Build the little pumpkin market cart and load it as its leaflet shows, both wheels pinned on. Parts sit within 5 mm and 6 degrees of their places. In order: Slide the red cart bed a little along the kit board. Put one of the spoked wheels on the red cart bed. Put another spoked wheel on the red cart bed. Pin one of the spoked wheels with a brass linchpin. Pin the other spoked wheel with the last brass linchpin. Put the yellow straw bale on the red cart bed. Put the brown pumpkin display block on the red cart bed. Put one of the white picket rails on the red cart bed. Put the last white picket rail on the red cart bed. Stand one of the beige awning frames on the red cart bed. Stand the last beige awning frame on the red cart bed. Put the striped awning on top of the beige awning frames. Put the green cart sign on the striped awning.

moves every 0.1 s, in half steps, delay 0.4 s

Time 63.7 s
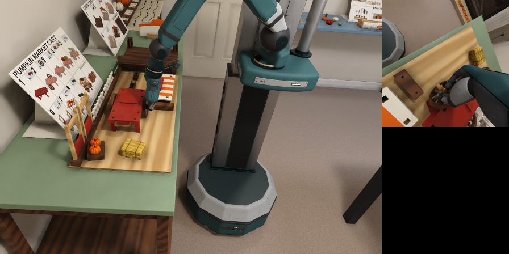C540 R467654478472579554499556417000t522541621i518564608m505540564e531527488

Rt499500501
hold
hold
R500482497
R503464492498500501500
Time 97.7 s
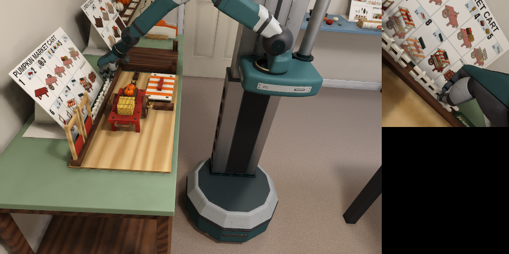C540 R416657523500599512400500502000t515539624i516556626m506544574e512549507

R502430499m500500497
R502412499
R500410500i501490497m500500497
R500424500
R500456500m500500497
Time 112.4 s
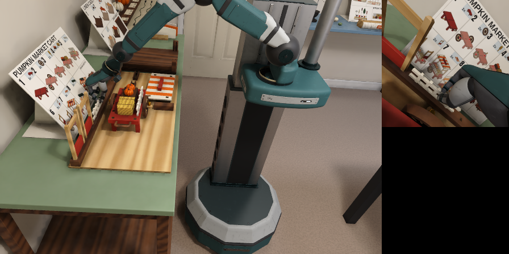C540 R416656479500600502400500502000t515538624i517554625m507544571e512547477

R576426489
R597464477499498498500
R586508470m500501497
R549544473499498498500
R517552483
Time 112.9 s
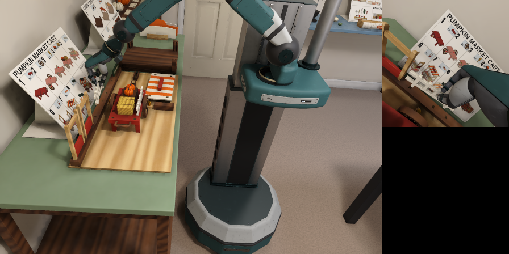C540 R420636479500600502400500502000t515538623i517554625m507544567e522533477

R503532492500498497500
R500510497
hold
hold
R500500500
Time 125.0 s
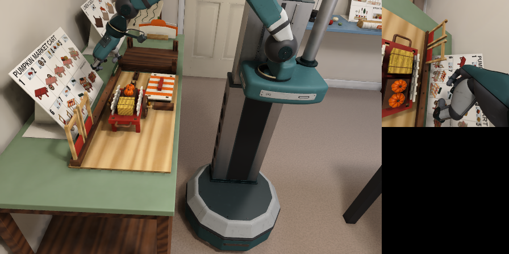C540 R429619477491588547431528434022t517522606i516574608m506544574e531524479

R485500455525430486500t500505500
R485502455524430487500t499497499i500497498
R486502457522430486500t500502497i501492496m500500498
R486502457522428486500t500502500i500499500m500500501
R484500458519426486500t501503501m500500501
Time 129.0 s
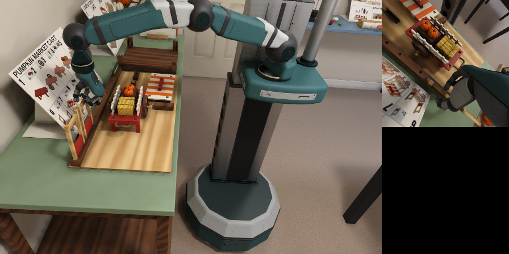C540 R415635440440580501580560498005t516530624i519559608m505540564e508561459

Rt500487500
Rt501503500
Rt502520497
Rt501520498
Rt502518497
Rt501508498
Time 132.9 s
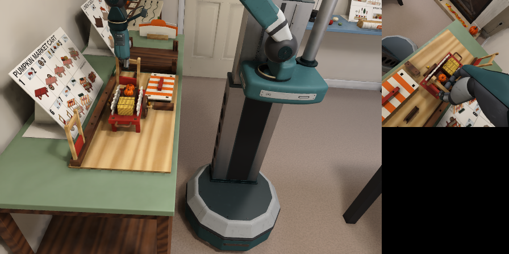C540 R446617486500580560501560420000t517546622i518563609m505540564e527528479

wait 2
R500502503499500496500
R498502504501500492500
R498504504499500490500
R498504504499500490500
R500504506499498490500
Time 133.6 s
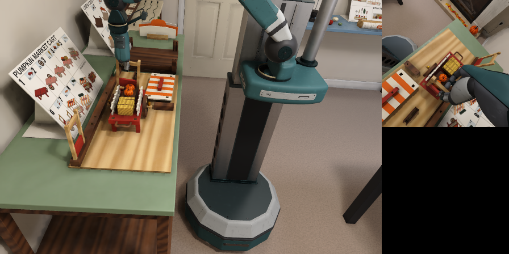C540 R446618486499580560501560420000t517546622i518563609m505540564e526528479

R500506506499498490500
R500510503
R500512503500500497500
R500512506
R499512511
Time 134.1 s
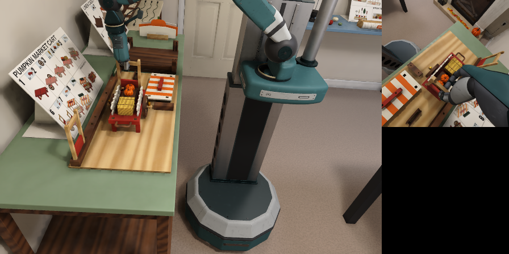C540 R446619487506580560507560420000t517546622i518563609m505540564e522532480

R500508518
R500502524t500501499
R498498525t500498500
R500500524t500495500
R500504516500500500500t500494501
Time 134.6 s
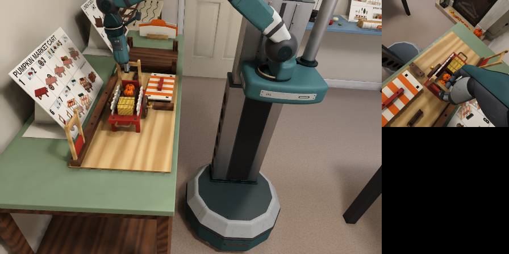C540 R446621489508579560509560420000t518547621i518561608m505540564e520535480

R499510508t501499499
Rt499504499
R500506500
Rt501508498
Rt503512495
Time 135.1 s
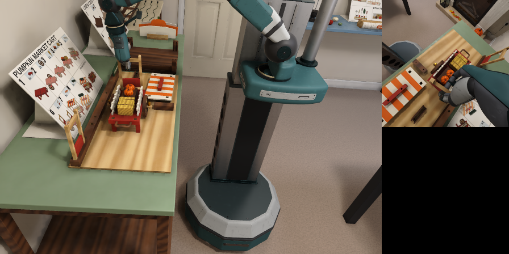C540 R446622495508580560509559420000t518544621i518559608m505540564e520535483

Rt503513495
Rt502511495m500499500
Rt502509496
Rt501506497m500498501
hold
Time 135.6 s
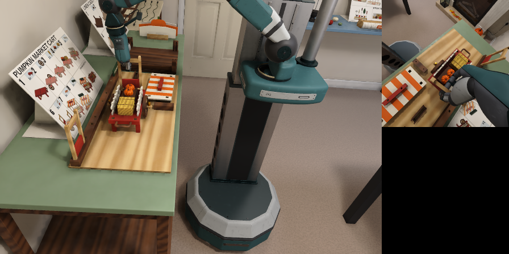C540 R446623495508580560509559420000t518549620i519559608m505540564e520535483

R500504503
R500504506
hold
R500504503
Rt500499500m500502501
Rt500499499m500503502
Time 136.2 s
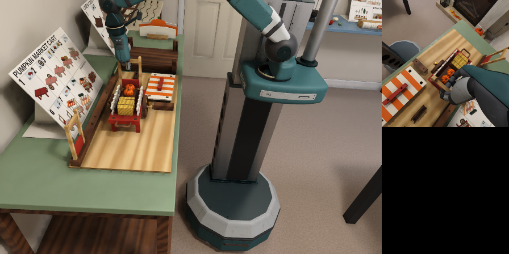C540 R446623495507580560509559420000t519550619i518560608m505539563e520535483

Rt500498500
Rt500498500m500502503
Rt501501499m500500503
Rt501503498m500498502
Rt505495501m500497498
Rt505484502m500496497
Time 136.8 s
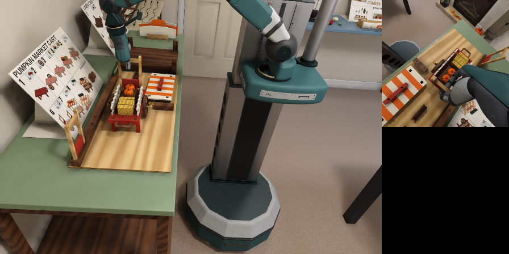C540 R446623496507580560509559420000t519548619i519559608m505542564e520535484

Rt504484503
Rt499485503m500500499
Rt497495501m500502501
Rt494498502
Rt494500501
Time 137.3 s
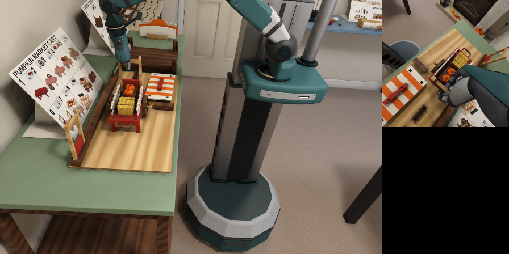C540 R446623496508580560509559420000t523542620i519559608m505539564e520535484

hold
R501500502t497500500
Rt499502500
hold
hold
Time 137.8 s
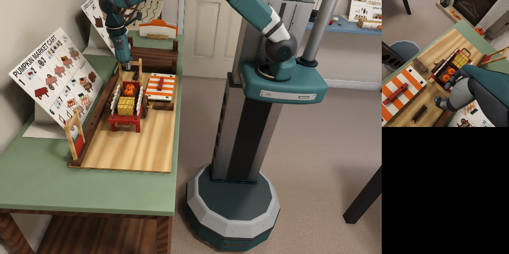C540 R446623496508580560509559420005t519530623i519559608m505540564e520535484

R500484494
R501468492t499500500
R500456494t499499500
R499452496500496500500
R486450481498482501500
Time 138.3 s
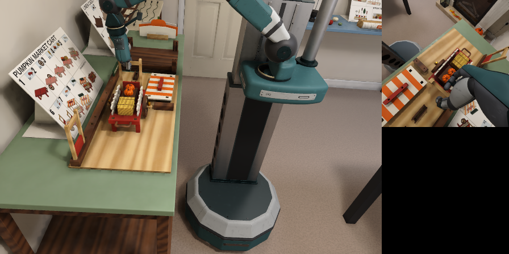C540 R446623496508580560509559420004t516531624i519559608m505540564e520535484

R472452458497462503500
R459472438495446504500
R452494430495436504500t500499501
R450508427495432504500
R452512430495434504500
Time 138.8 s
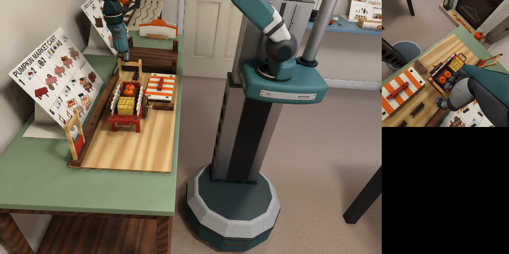C540 R444611492502580560515559420004t515530623i519559608m505540564e522533482

R461526444497448505500t500499500
R473538463498464504500
R487530482498482501500
hold
hold
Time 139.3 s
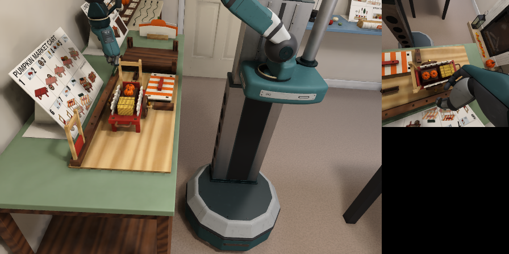C540 R431611474468582548554557438006t515529624i519559608m505540564e517539474

hold
hold
B501500500
B509500500
B524500499
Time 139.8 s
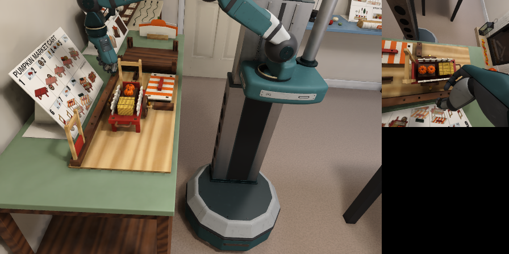C540 R428616471462582543560557444006t515529624i519559608m505540564e515542472

B540500498
B550500497
B552500496
B547500496
B535500497
B518500499
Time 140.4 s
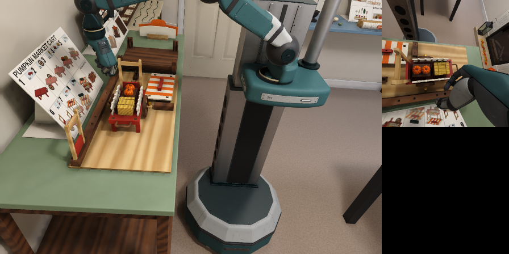C540 R428616463462582543560557444006t515529624i519559608m505540564e515542464

Rt500501500
hold
hold
hold
hold
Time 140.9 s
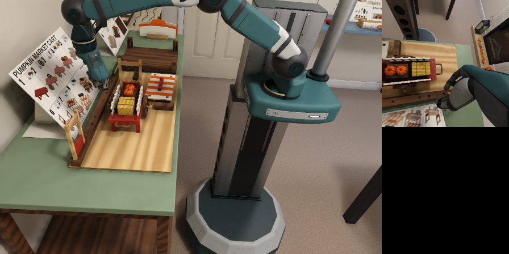C540 R427616443463582544560557444006t515529624i519559608m505540564e514542444

hold
hold
hold
R489502472498480501500
R477506443497456503500
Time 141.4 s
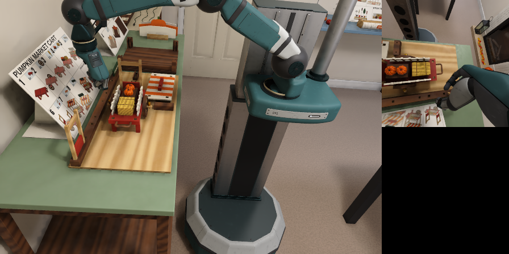C540 R427616443463582543560557444005t515529624i519559608m505540564e514542444

R463510415497436505500
R458514404497426505500
R456518401497422505500
R459528408497428505500
R472548437498452504500
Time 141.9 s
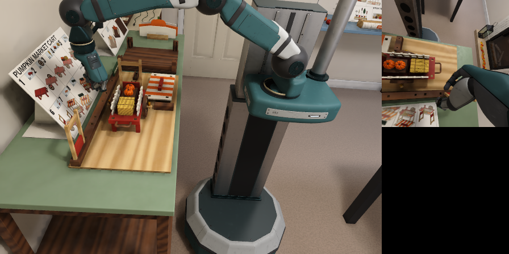C540 R425616438456582537567557452005t515529624i519559608m505540564e513544442

R486560472498478504500
R498546494
R500518500
R500502500500500500500
R500500500
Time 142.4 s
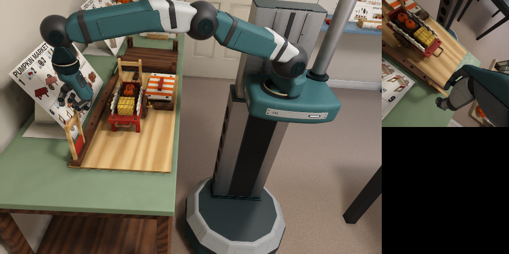C540 R414623414441581503580559496005t515529624i519559608m505540564e508558432

hold
hold
hold
R504516502
R505532503
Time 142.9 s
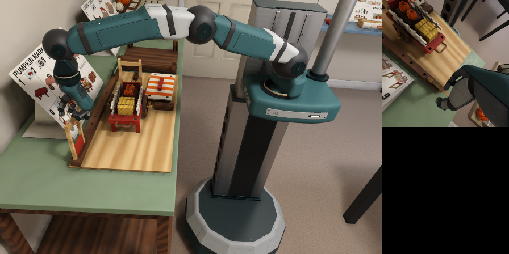C540 R413629413440580501580560498005t515529624i519559608m505540564e507560432

R503536503
R498530501
hold
R500506500
hold
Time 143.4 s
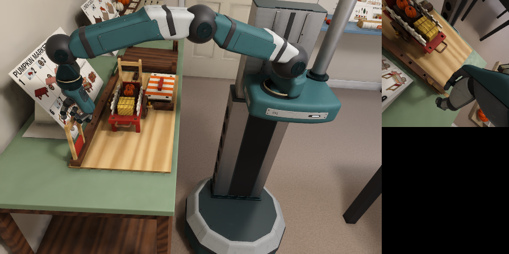C540 R414633414440580501580560498005t515529624i519559608m505540564e507559432

hold
Rt500484500
Rt500499500
Rt502521496
Rt501522497
Rt502521496
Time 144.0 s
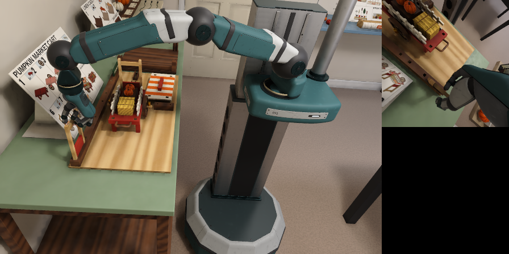C540 R414636414440580501580560498006t515529624i519559608m505540564e507561432

hold
Rt502514495
Rt501515494
Rt503514495
hold
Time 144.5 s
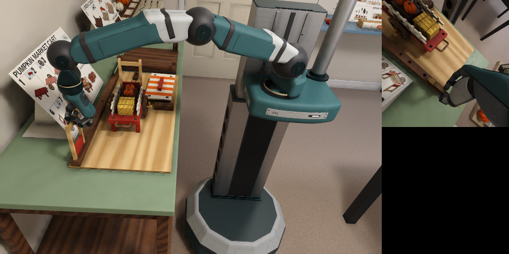C540 R414636414440580501580560498000t516543622i518560608m505540564e507561432

hold
R497486500t502509496
R497466500500502500500
R507440505500514500500
R522428510500528500500
R543438518500548500500
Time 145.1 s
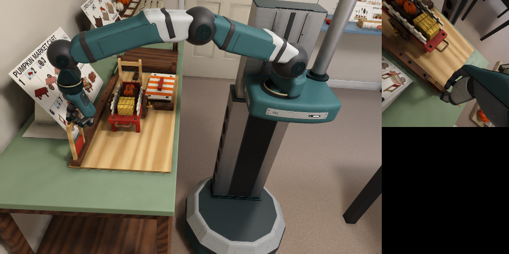C540 R414636414440580501580560498000t516546622i518562608m505540564e507561432

R556460525500566500500
R560472530500576500500
R557474532500576500500
R555474532500576500500
R552474535500578500500
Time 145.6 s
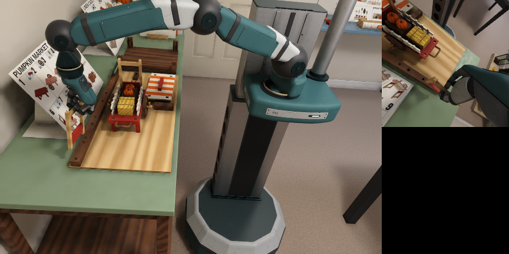C540 R418623416441580513578560483000t516546622i518563609m505540564e511551433

R550474539500578497500
R550476542500576497500
R547478544500576500500
R544484544500572500500
R532512533500552500500
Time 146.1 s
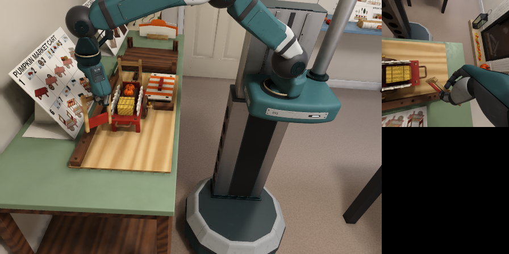C540 R433616426462580547549561438000t516546622i518563609m505540564e520536437

R517540520502530499500
R507538508500514497500
R501518502
hold
R502500499
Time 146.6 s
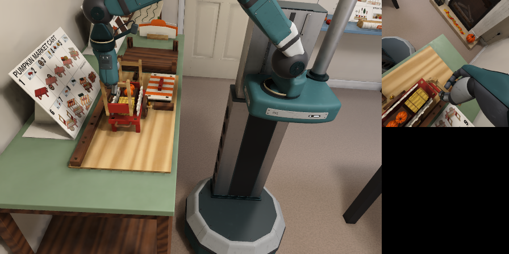C540 R446613437496580560504560420000t517546622i518563609m505540564e527527442

hold
hold
hold
R502500509500496500500
R502502517500494500500
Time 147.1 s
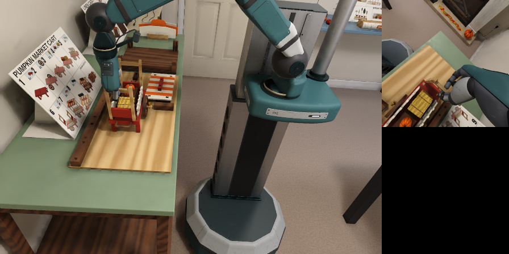C540 R447618438501580560500560420000t517546622i518563609m505540564e526529442

R502504520500494500500
R502506514500494500500
R502510509
R501514504
R499510508
R498506515
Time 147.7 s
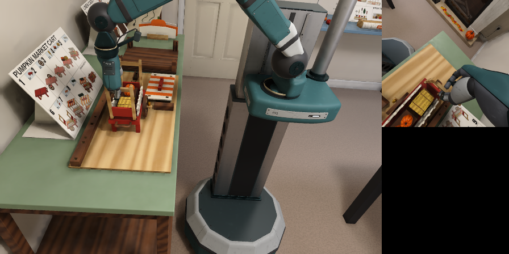C540 R447618440498580560502560420000t517546622i518563609m505540564e526528443

R499502520
R500502521
R500506516
R499510508
R500510503
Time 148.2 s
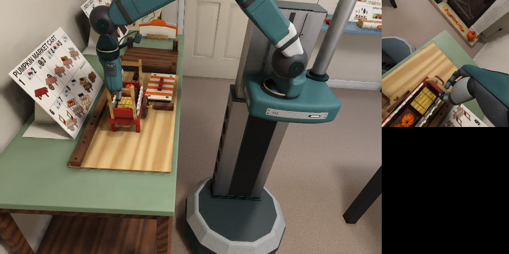C540 R447621443498580560504560420000t517546622i518563609m505540564e526528444

hold
hold
hold
hold
Rt508478504i500499500
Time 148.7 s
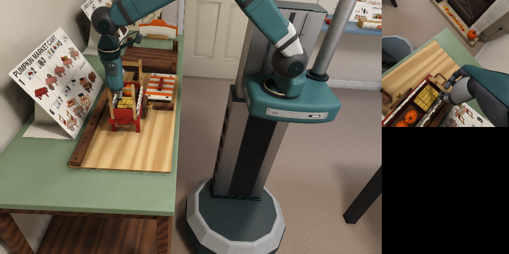C540 R447622446498580560504560420000t517546622i518562608m505540564e525529446

Rt509478504
Rt510476503i500501500
Rt499484500i500501500
Rt493498499
Rt490505499
Rt493508499
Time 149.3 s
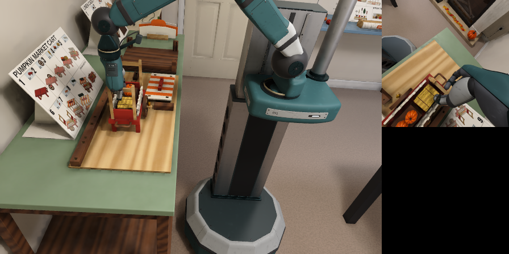C540 R447623446498580560504560420007t524529625i518561608m505540564e525529446

hold
Rt499504500
Rt499502500
hold
hold
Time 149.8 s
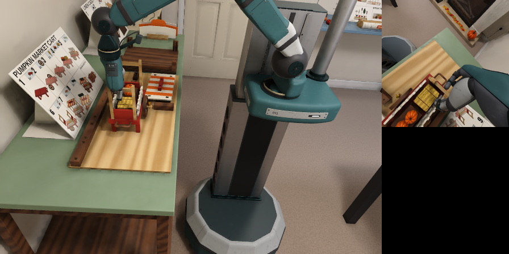C540 R447623446498580560504560420010t516526625i518562608m505540564e525529446

R500486497
R500472494
R500460494
R506454498
R527450500
R554454504
R583474504
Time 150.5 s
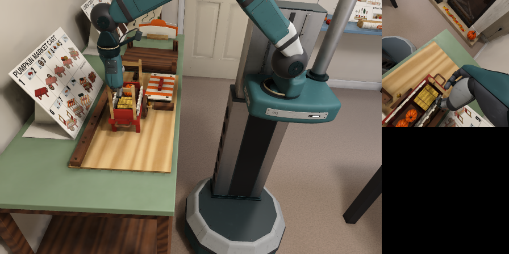C540 R447619445498580560504560420008t515529624i518562608m505540564e526528446

R597498505
R581524504
R552538502
R524530500
R508512501
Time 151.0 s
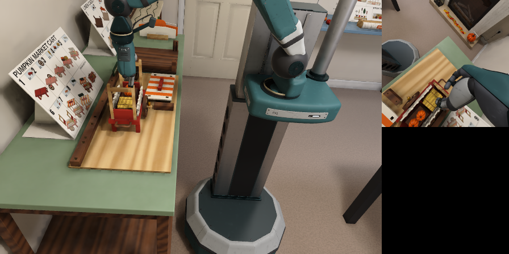C540 R460610446497580560504560420008t515529624i518562608m505540564e537519446

hold
hold
hold
hold
R499500498
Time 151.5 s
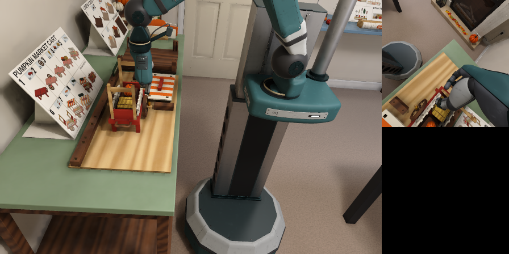C540 R470615446497580560504560420008t515529624i518562608m505540564e544515447

hold
hold
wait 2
Rt500496501i499505506m500499504
Rt500484502i499518515m500500522
Rt500469501i500533517m499526553
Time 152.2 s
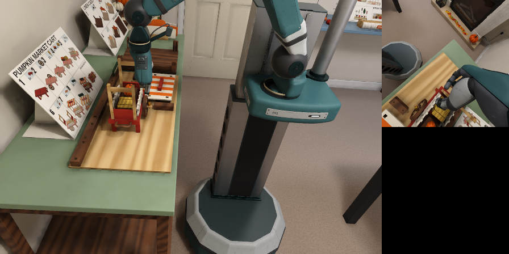C540 R470615446498580560504560420008t515529624i518562608m505540564e544515447

Rt500465498i502534510m499559556
Rt500473496i504525500m499558537
Rm500539511
Ri502505499m500520500
hold
hold
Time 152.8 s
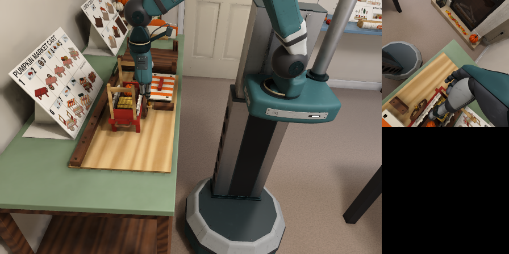C540 R470615446498580560504560420075t515497625i518598626m504575623e544515447

hold
hold
B495500500
B486500500
B475500501
R500500506 B465500501
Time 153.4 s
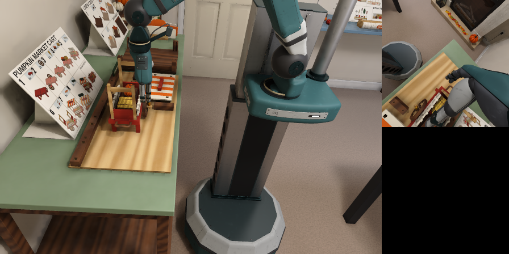C540 R470615446498580560504560420096t515487623i521606624m504606626e544515447

B456500502
B447500502
B440500502
B435500502
B431500502
